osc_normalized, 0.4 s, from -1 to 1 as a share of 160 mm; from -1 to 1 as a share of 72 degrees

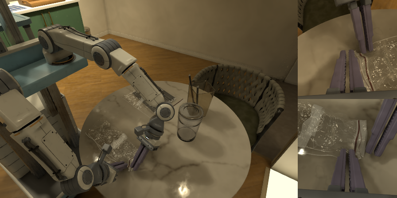R 781 22 766, -3 70 -72, 100 4 0, 6. L 830 36 787, -13 -63 -77, -98 20 0, 6. Camera 1072 -223 1411, -43 63 -64, 83 56 0

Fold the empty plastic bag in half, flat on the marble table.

[0.000, 0.000, 0.000, 0.000, 0.000, 0.000, 0.80, -0.093, 0.149, 0.138, 0.015, -0.002, 0.001, 0.81]
